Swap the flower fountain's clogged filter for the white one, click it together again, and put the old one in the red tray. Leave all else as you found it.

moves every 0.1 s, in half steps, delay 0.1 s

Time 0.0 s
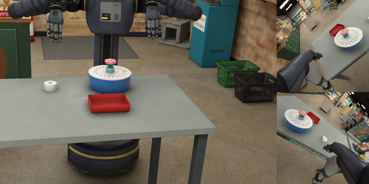C522 R407626733500600500515500401096t515488623i521606624m504606625r487607622l472604602e337609792 L520614738500600500485500599096t515512623i521394624m504394625r487393622l472396602e583595798

hold
B504500500
B514500500
B527500500
B540500500
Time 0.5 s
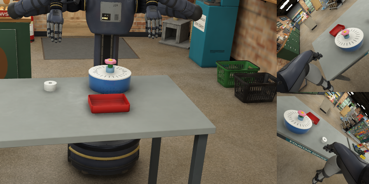C522 R408625731500600499515499401096t515488623i521606624m504606625r487607622l472604602e337609790 L521613735500600499485501599096t515512623i521394624m504394625r487393622l472396602e583595796

B550500500
B558500500
B562500500
B563500501
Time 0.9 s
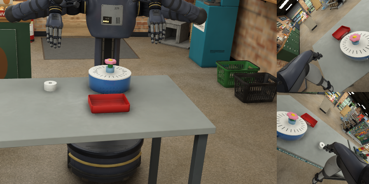C522 R411626708500600500515500401096t515488623i521606624m504606625r487607622l472604602e340609770 L524614712500600500485500599096t515512623i521394624m504394625r487393622l472396602e587595776

B560500501
B555500500
B546500500
B535500500
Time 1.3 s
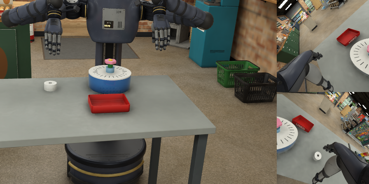C522 R415626682500600500515500401096t515488623i521606624m504606625r487607622l472604602e345609744 L528614687500600500485500599096t515512623i521394624m504394625r487393622l472396602e591595750

B523500500
hold
hold
hold
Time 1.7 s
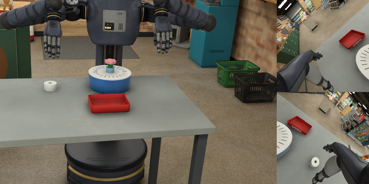C522 R417626674500600500515500401096t515488623i521606624m504606625r487607622l472604602e346609733 L530614678500600501485499599096t515512623i521394624m504394625r487393622l472396602e592595740

hold
hold
hold
hold
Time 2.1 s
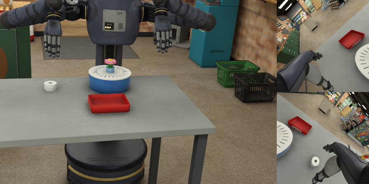C522 R416626675500600500515500401096t515488623i521606624m504606625r487607622l472604602e346609734 L529614679500600500485500599096t515512623i521394624m504394625r487393622l472396602e592595740

hold
R524498505500496500500t500504501i500496501m500496500r500496500l500497502 L484502511498508502500t500496501i500504501m500504500r500504500l500503502
R551498508500492500500t500512501i500488501m500488500r500488500l500491505 L468508520496516501500t500489501i500512501m500512500r500512500l500509505
R581496512500484500500t500511501i500487501m500488500r500488500 L460516527494524501500i500513501m500512500r500512500
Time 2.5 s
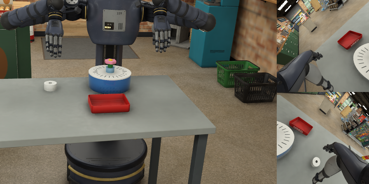C522 R420626676500600500517500401096t515490624i521603625m504604625r487604622l472603603e347609732 L527614681499600499489501599096t515510624i521397625m504396625r488396622l472397603e592595740

R601492516500476500500t500506500i500496500m500495500r500495500l501496502 L457522530493530503500t500487500i500512500m500512500r500512500l501509504
R611488518500472500500t500504500i500497500m500496500r500496500l501497501 L459524531493534505500i500505500r500506500l501508503
R613490518500468500500t500514501i500493501m500496500 L462522529491534504500t500484501i500507501m500505500r500507500
R611490516500466500500t500502500i500498500m500497500 L464522526491534504500t500496500i500502500m500503500r500503500l500501500
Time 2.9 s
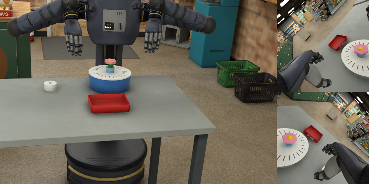C522 R441624679500600500534500406078t515501624i521593626m504594625r488594622l473595607e360613717 L518619687497600494511506599070t515495624i521411626m504410625r488409622l473409609e593599741

R609490517500468500500t501515500i500494500m500496500 L465524524493534505500t500486500i500506500m500504500r500504500l500502500
R609490517500470500500t500494499i500503499m500500499l500499501 L467526522493534505500t502467493i500517498m500510499
R607492517500472498500m500501500 L469526522491534504500t500497500i500501500m500502500
R589496513500480498500l499500500e568494466 L469526522491534504500t499514500i500495500
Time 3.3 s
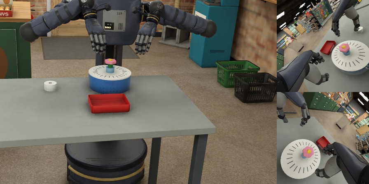C522 R465622682499600500555501417067t515508625i521589626m504591625r488593622l473594607e379614703 L510624692492599489535513593035t516470623i521424625m504417625r488414622l473412609e595604745

R565502511498488500500 L469526522491534504500t499523502
R535506507498494500500t500499500l500501500 L467530522491536502500m500499500
R516506503500496498500 L467532522491534502500
R506504501 L467536522493534505500e503520515
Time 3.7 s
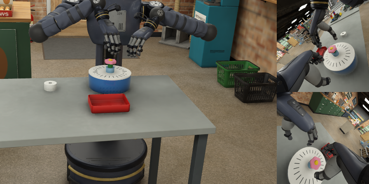C522 R477623685499600500562500422076t515502624i521592625m504592625r488593622l472594607e391613698 L503630696487598485558520579061t515491624i521415626m504415625r488414622l473412609e597609748

L467540522493532505500e502520513
R500500500 L474538517493526503500
L481534513495518503500
L488524508498512502500
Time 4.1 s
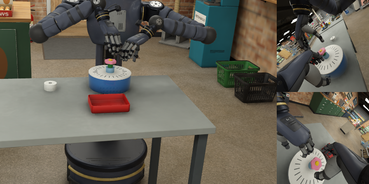C522 R478623685500600500563500422076t515502624i521592625m504592625r488593622l472594607e391614698 L497638700481597483573525564062t515492624i521415626m504415625r488414622l473412609e597614751

L495516503
L500506502500502500500
L500502502
L500500500
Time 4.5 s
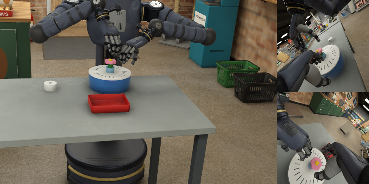C522 R478623684500600500563500422076t515502624i521592625m504592625r488593622l472594607e391614698 L496641701480597484575526561062t515492624i521415626m504415625r488414622l473412609e597616752

hold
R500502500t500505500i500495500m500496500r500496500l500498501 L500502500
R498516498t500506500i500494500m500495500r500495500l500497501 L498518498
R497532495t500506500i500494500m500495500r500495500l500496501 L497534495
R497548495t500505500i500494500m500495500r500495500l500496501 L497536495
R498554498t500505500i500495500m500495500r500495500l500493501 L498532498
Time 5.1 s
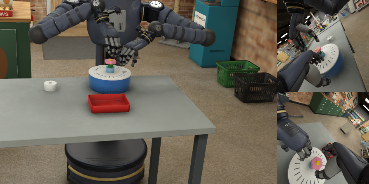C522 R477626684500600500563500422066t515507624i521586625m504588625r488588622l472591609e390616699 L496645701480597484575526561062t515492624i521415626m504415625r488414622l473412609e597618752

R500548502t500505500i500495500m500495500r500495500l500493500 L500526500
R500532502t500505500i500495500m500495500r500495500l500495500 L500522500
R500516500t500504500i500495500m500495500r500495500l500496500 L502522500
Rt500504500i500495500m500495500r500495500l500495500 L502528500
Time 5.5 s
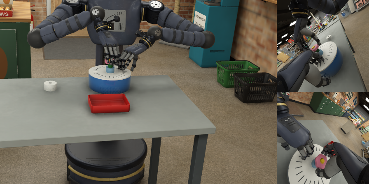C522 R477636684500600500563500422054t515513624i521580625m504582625r488582622l472583609e388621701 L495649700479596483575527560062t515492624i521414626m504415624r488414622l473412609e597621754

Rt500504500i500495500m500495500r500495500l500495500 L500528500i500501500
Rt500499500i500501500m500495500r500495500l500495500 Li500502500m500502502
Rt500507499i500496499m500498499r500495500l500496500
Rt502525495i500488498m500495498 Li500503500
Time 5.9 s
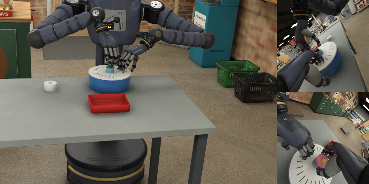C522 R477636684500600500563500422048t515514624i521577625m504577626r488576622l472577609e388622702 L495650700477595480574530560064t515492624i521413625m504413624r488414622l473412609e597622755

Rt503540488i499479496m500490497 Lm500503503
Rt504542486i499478495m500488497 Li501503500
Rt504542485i499475494m501485497r500498500l500498500 Li501504500
Rm501484496r500497500l500497500 Lm501503503
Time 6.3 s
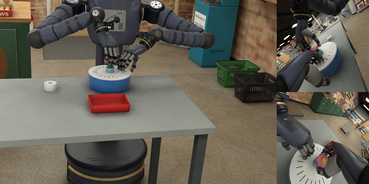C522 R477636684500600500563500422044t515519624i521576625m504578625r488572622l472574609e388622702 L495650700477595480574530560063t515492624i521414625m504414624r488414622l473412609e597622755

hold
Lm501503503
R499500496
R499488494 Lm501503503
R499474494 Lm501503504
R499462494 Li499502501
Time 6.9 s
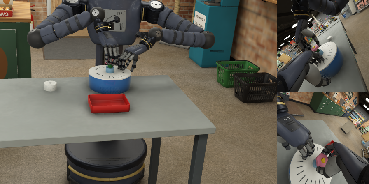C522 R477636684500600500563500422043t516519624i521576626m504577626r488569622l472571609e388621701 L495650700477595480574530559062t515492624i522415625m504414625r488414622l473412609e597622755

R499464496
R494468491 Li499499500
R481474482 L500524498
R456494463500502500500 L500508498i500498499
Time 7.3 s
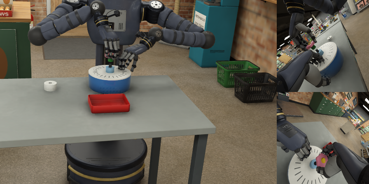C522 R477628684500600500563500422043t516519624i521576626m504577626r488569622l472571609e389617700 L495649700477595479574531559062t515492624i521416626m504414626r488414622l473412609e597622755

R433516444 L496486497m500504502
R421534436500504500500 L488454489510500490500
R419542437500504500500 L476426479511500488500m500502498
R420548440500504500500 L460424466513500484500m500498497e445444404
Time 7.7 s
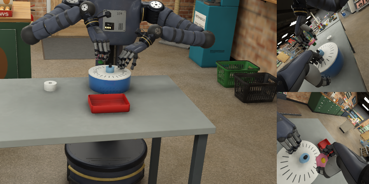C522 R464630673500600500561500421043t516519624i521576626m504577626r488569622l472571609e378618705 L495645699480597484575525561061t515492624i521415625m504417628r488414622l473412609e596619751

R422554440500506500500 L446436455516500481500
R428562443e453510542 L435452447516500481500
R435566449500504500500 L435470445514500482500
R452560464 L449490457509500487500
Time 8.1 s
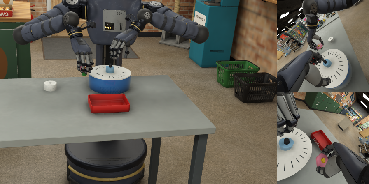C522 R448642660500600500559500419043t516519624i521576626m504577626r488569622l472571609e366621714 L484631691493600495577509563062t515492624i521414625m504415625r488414622l473412609e581608730

R470550478 L467506473505500493500
R488534489 L485512485
R496520497 L497512493500500500500
R500508500498502500500 L500508500
